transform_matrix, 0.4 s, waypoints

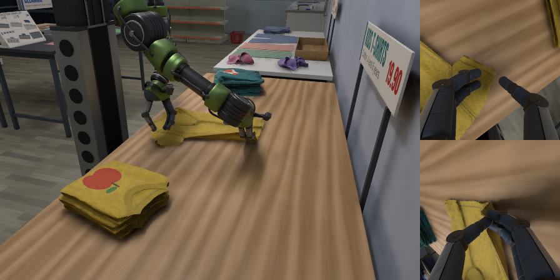R 580 -118 38, 8 53 -84, 2 -85 -53, 0, tips 0 -4 145, 12 3 147, -12 3 147. L 292 -220 70, 19 -32 -93, -57 -80 16, 30, tips 0 24 145, 12 -23 146, -12 -23 147. Base. Camera 741 -1092 504, -27 85 -45, 95 30 0
right matrix: 0.996 0.025 0.083 0.580 -0.023 -0.847 0.531 -0.118 0.083 -0.531 -0.843 0.038; gripper: 0.000; thumb: 0.000 -0.004 0.145; index: 0.012 0.003 0.147; middle: -0.012 0.003 0.147
left matrix: 0.798 -0.573 0.185 0.292 -0.504 -0.804 -0.316 -0.220 0.330 0.159 -0.931 0.070; gripper: 0.030; thumb: 0.000 0.024 0.145; index: 0.012 -0.023 0.146; middle: -0.012 -0.023 0.147
base: 0.000 0.000 0.000

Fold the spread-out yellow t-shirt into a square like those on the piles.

right matrix: 0.996 0.024 0.083 0.581 -0.024 -0.847 0.531 -0.118 0.083 -0.531 -0.843 0.038; thumb: 0.000 0.027 0.122; index: 0.012 -0.025 0.130; middle: -0.012 -0.024 0.130
left matrix: 0.946 -0.289 0.147 0.298 -0.251 -0.940 -0.233 -0.214 0.206 0.183 -0.961 0.067; gripper: 0.031; middle: -0.012 -0.024 0.147
